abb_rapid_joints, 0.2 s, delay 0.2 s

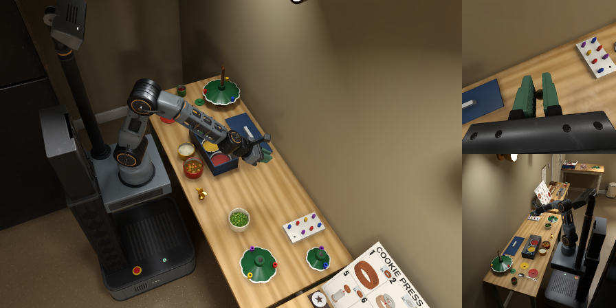R joints 32 11 114 -95 -14 -97, 539 -248 252, 79 -21 -58, -24 -97 3, 13. Torso joints 484. Base. Camera -2 -966 1397, 29 54 -79, 91 -40 6
MoveAbsJ [32.1,11.3,114.2,-95.4,-14.0,-96.7], vmax, fine, tool0;
g_MoveTo 13.3;
Set_torso [483.6];
Set_base [0.0,0.0,0.0];

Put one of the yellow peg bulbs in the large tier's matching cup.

MoveAbsJ [20.3,-0.5,122.8,-86.8,-5.4,-100.9], vmax, fine, tool0;
g_MoveTo 8.4;
Set_base [0.1,0.0,0.0];
